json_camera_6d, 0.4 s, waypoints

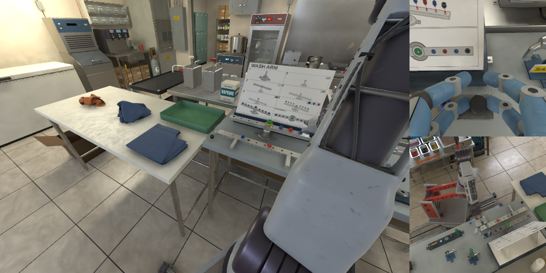R 526 -32 712, 38 11 92, 88 29 -39, 14, tips 18 -15 147, 18 15 147, -18 17 147, -18 -17 147. Base. Head -31 37. Camera 1388, 0 -80 -60
{"arm": {"position": [0.526, -0.032, 0.712], "rotation": [0.305, -0.952, -0.014, 0.875, 0.286, -0.390], "gripper": 0.014, "thumb": [0.018, -0.015, 0.147], "index": [0.018, 0.015, 0.147], "middle": [-0.018, 0.017, 0.147], "ring": [-0.018, -0.017, 0.147]}, "base": [0.000, 0.000, 0.000], "head": [-0.541, 0.643]}

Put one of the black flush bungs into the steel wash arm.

{"arm": {"position": [0.526, -0.027, 0.716], "rotation": [0.305, -0.952, -0.015, 0.875, 0.286, -0.390], "gripper": 0.014, "thumb": [0.018, -0.015, 0.147], "index": [0.018, 0.015, 0.147], "middle": [-0.018, 0.006, 0.143], "ring": [-0.018, -0.007, 0.143]}, "base": [0.000, 0.000, 0.000], "head": [-0.541, 0.643]}
